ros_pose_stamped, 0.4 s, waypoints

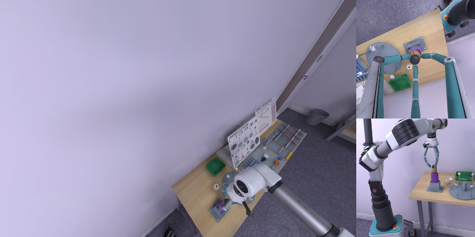R 477 -90 197, 0 0 -100, -31 95 0, 35, tips 0 -24 199, 21 12 200, -21 12 200. Base. Camera 195 39 968, 61 40 -68, 55 -84 -1
pose: {position: {x: 0.4767, y: -0.0902, z: 0.1971}, orientation: {x: 0.158, y: -0.987, z: 0.000, w: 0.000}}
gripper: {position: 0.0355}
thumb: {thumb_x: 0.0000, thumb_y: -0.0239, thumb_z: 0.1991}
index: {index_x: 0.0209, index_y: 0.0119, index_z: 0.1998}
middle: {middle_x: -0.0210, middle_y: 0.0124, middle_z: 0.1995}
base: {forward: 0.0000, left: 0.0000, turn_left: 0.000}

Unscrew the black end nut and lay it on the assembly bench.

pose: {position: {x: 0.4764, y: -0.0907, z: 0.1969}, orientation: {x: 0.193, y: -0.981, z: -0.001, w: 0.001}}
gripper: {position: 0.0100}
thumb: {thumb_x: 0.0000, thumb_y: -0.0163, thumb_z: 0.1995}
index: {index_x: 0.0135, index_y: 0.0079, index_z: 0.1993}
middle: {middle_x: -0.0149, middle_y: 0.0083, middle_z: 0.1990}
base: {forward: 0.0001, left: 0.0000, turn_left: 0.000}
